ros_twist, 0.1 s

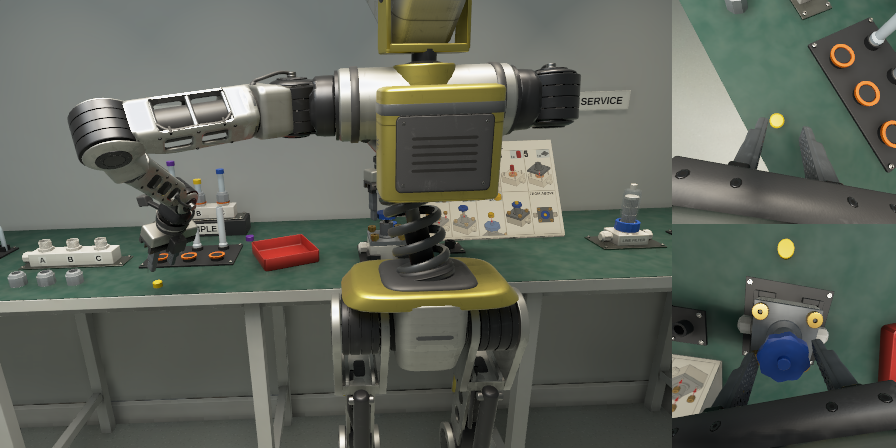R 381 21 119, 0 0 -100, -39 92 0, 64. L 223 566 65, 35 42 -84, 76 -64 -1, 38. Base. Camera -751 155 451, 95 0 -30, -1 -100 -3

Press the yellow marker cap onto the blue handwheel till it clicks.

right_twist: {linear: {x: 0.000, y: 0.000, z: 0.000}, angular: {x: -0.01, y: 0.00, z: 1.58}}
right_gripper: {position: 0.052}
left_twist: {linear: {x: 0.000, y: 0.000, z: 0.000}, angular: {x: 0.00, y: 0.00, z: 0.00}}
left_gripper: {position: 0.038}
cmd_vel: {linear: {x: 0.000, y: 0.000}, angular: {z: 0.00}}
